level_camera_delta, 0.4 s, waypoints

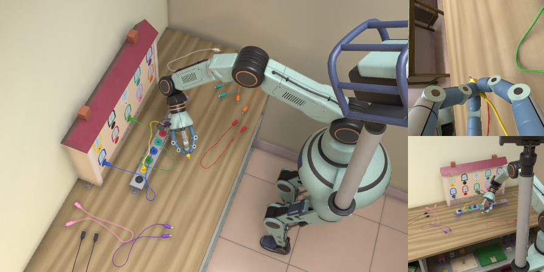R 5 1542 808, 24 61 -76, -9 79 61, 2, tips 0 -4 142, 11 3 145, -11 3 145. Base. Camera 2420, 4 87 49, 100 -4 0

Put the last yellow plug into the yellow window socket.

R451461467477554476523t500517488i467486473m533486472 B500500500
